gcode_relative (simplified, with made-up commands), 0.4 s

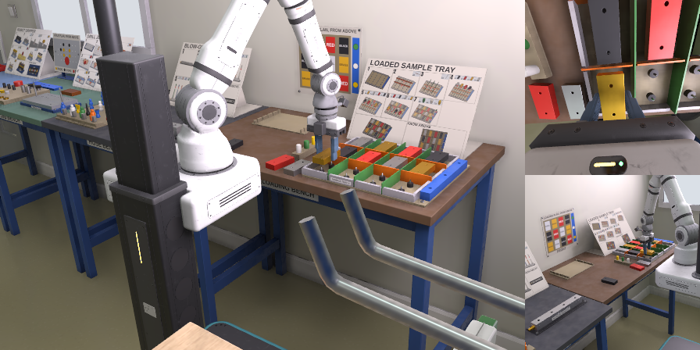R 411 -167 63, 0 0 -100, -3 -100 0, 42. Base. Camera -914 -978 673, 71 58 -40, 61 -79 -6

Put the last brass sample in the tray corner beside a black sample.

G91 G1 X0.3 Y-0.1 Z-11.9 A0.0 B0.0 C0.0 S31.9
